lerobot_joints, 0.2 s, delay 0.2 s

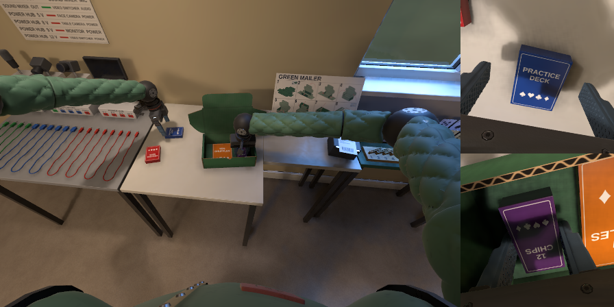R joints 71 31 -99 97 62 -71 69, 756 -55 21, 14 0 -99, -6 100 0, 45. L joints 86 42 -114 77 100 -58 -56, 891 334 64, 1 -14 -99, 100 6 0, 98. Torso joints 759. Base. Head 0 50. Camera 143 2 753, 64 0 -77, 0 -100 0
{"right_j1.pos": 70.8, "right_j2.pos": 31.4, "right_j3.pos": -99.0, "right_j4.pos": 97.4, "right_j5.pos": 62.2, "right_j6.pos": -70.7, "right_j7.pos": 69.2, "right_grip.pos": 41, "left_j1.pos": 86.1, "left_j2.pos": 42.4, "left_j3.pos": -114.4, "left_j4.pos": 77.0, "left_j5.pos": 100.4, "left_j6.pos": -58.0, "left_j7.pos": -55.7, "left_grip.pos": 89, "t1.pos": 759.4, "forward.pos": 0.0, "left.pos": 0.0, "turn_left.pos": 0.0, "pan.pos": -0.1, "tilt.pos": 49.9}

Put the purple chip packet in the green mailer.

{"right_j1.pos": 70.8, "right_j2.pos": 31.5, "right_j3.pos": -99.0, "right_j4.pos": 97.4, "right_j5.pos": 62.2, "right_j6.pos": -70.7, "right_j7.pos": 69.1, "right_grip.pos": 37, "left_j1.pos": 86.0, "left_j2.pos": 42.3, "left_j3.pos": -114.3, "left_j4.pos": 76.9, "left_j5.pos": 100.5, "left_j6.pos": -58.0, "left_j7.pos": -55.8, "left_grip.pos": 89, "t1.pos": 759.4, "forward.pos": -0.1, "left.pos": 0.0, "turn_left.pos": 0.0, "pan.pos": -0.1, "tilt.pos": 49.9}
